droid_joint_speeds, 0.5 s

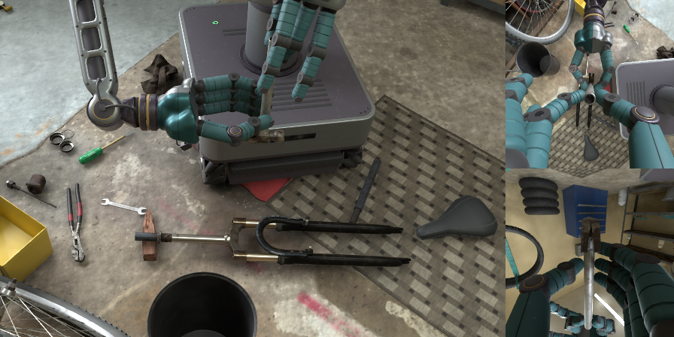R joints 87 118 63 66 144 -79 -35, 489 -159 517, 14 99 0, -99 14 0, 20, tips 0 -27 232, 37 23 235, 0 22 235, -37 21 235. L joints -50 62 -35 120 82 31 -55, 496 -146 714, -3 -34 -94, -100 10 0, 16, tips 0 24 231, 37 -125 231, 0 -20 234, -37 -124 232. Torso joints 20. Camera 1372 -420 1402, -62 18 -76, 20 98 7

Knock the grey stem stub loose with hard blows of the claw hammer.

[0.00, 0.00, 0.00, 0.00, 0.00, 0.00, 0.00, 0.99, 0.000, 0.031, -0.014, 0.000, -0.015, -0.007, 0.000, -0.014, -0.007, 0.000, -0.012, -0.008, 0.00, 0.00, 0.00, 0.00, 0.00, 0.00, 0.00, 0.99, 0.000, 0.000, 0.000, 0.000, 0.002, 0.002, 0.000, 0.002, -0.002, 0.000, 0.000, 0.000, 0.000]
